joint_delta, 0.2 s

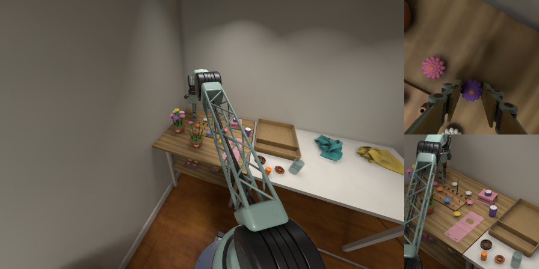R joints 16 71 40 0 69 -77, 1076 -289 36, 0 0 -100, 88 -48 0, 43. Torso joints 101. Base. Head -28 40. Camera 55 170 740, 68 -36 -64, -47 -88 0

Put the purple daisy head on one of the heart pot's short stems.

R500497500500503500498 B500500500
